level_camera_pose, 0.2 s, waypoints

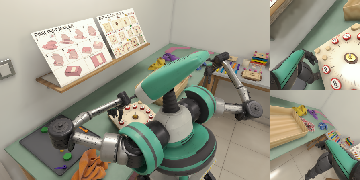R 502 618 1099, -2 100 -1, 11 1 99, 96, tips 15 -12 123, 21 106 124, 4 106 125, -13 107 122, -28 104 102. L -103 740 828, 1 100 -3, 62 -3 -78, 30, tips 14 -23 124, 24 -69 125, 6 -67 125, -10 -43 56, -22 -42 51. Base. Camera 824, 0 55 84, 100 -1 0
R626654525498600499511501599096t500500500i500500500m500500500r500500500l500500500 L474685457501600497562497422030t500500500i500500500m500500500r500500500l500500500 B500500500

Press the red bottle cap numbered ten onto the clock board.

R625654525498600499511501599096 L449684455501600498555498417034t501501500i500498500m500497500r501503508l501503507
